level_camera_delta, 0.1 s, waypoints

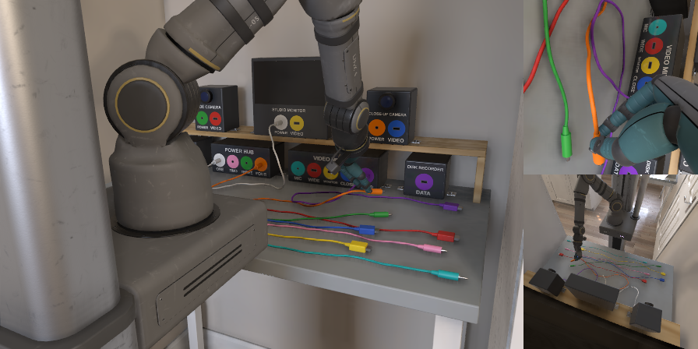R 208 290 882, 57 82 8, -33 14 94, 0, tips 13 30 104, 14 45 106, 6 37 55. Base. Camera 363, -1 28 96, 100 3 0

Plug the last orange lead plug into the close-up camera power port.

R499471512501468504500t501506498i501493498m500500500 B500499500
